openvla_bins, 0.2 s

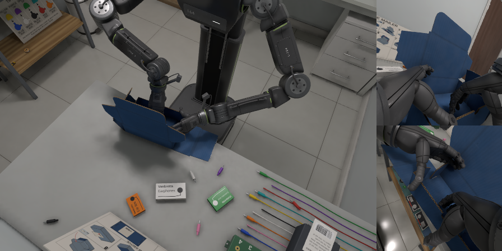R -110 -69 1072, 1 26 96, -13 96 -26, 75, tips 13 -2 104, 18 85 105, 4 87 106, -11 81 102, -23 81 89. L -71 -23 1006, -87 -12 49, 45 -61 65, 81, tips 20 32 88, 18 -110 90, 4 -111 91, -11 -111 88, -26 -108 66. Base. Camera 1740, 3 -50 -86

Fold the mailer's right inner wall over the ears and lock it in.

127 121 117 109 125 130 224 128 128 128 128 128 128 128 126 127 128 128 128 128 128 128 128 128 128 128 128 128 255 126 127 128 128 128 128 128 128 128 128 128 128 128 128 128 128 128 128
